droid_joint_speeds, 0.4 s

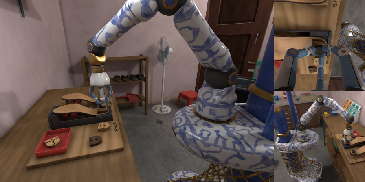R joints -23 38 -41 94 29 59 165, 549 -52 93, 0 0 -100, -98 22 0, 26, tips 0 -20 144, 20 6 144, -15 16 144. Torso joints 479. Base. Camera 365 540 375, 3 -94 -35, -100 -3 -1

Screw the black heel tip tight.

[-0.05, -0.42, -0.05, 0.12, -0.32, 0.18, -0.47, 0.60, 0.000, -0.040, 0.005, 0.030, 0.027, 0.005, -0.039, 0.008, 0.005, 0.001, 0.000, 0.000, 0.000]
